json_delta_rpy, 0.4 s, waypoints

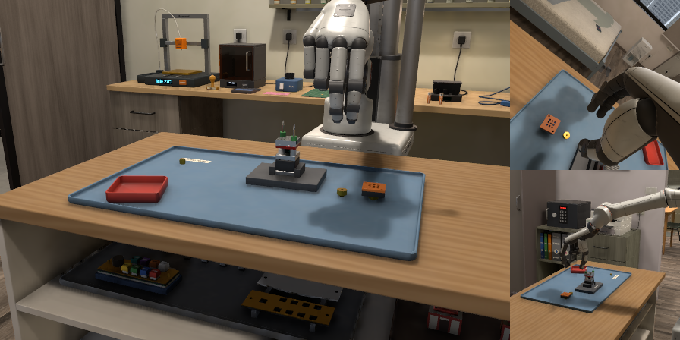R 684 148 165, 3 0 -100, 99 12 3, 53, tips 21 29 177, 34 103 178, 9 104 178, -14 57 93, -31 55 84. Base. Camera 1500 342 312, -87 -40 -30, -42 91 1

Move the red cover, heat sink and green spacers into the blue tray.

{"arm": {"position": {"x": -19.4, "y": -115.1, "z": -8.5}, "rotation": {"roll": -0.2, "pitch": 0.3, "yaw": 0.0}, "thumb": {"thumb_x": 0.0, "thumb_y": 0.1, "thumb_z": 0.0}, "index": {"index_x": 0.0, "index_y": -0.1, "index_z": 0.0}, "ring": {"ring_x": -0.1, "ring_y": 0.0, "ring_z": -0.1}, "little": {"little_x": 0.3, "little_y": -0.1, "little_z": 0.0}}}
